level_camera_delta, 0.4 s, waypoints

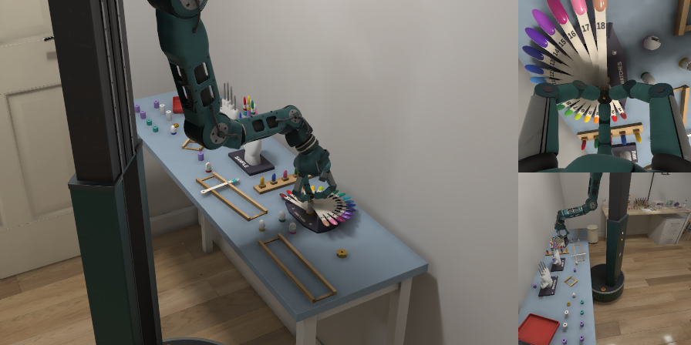R 135 1033 1624, 0 100 0, -97 0 25, 16, tips 0 -16 135, 14 8 136, -15 8 136. Base. Camera 1870, 0 50 86, 100 1 0

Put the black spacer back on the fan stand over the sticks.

R500512500500500500485t500503498i495496496m505497497 B500500500
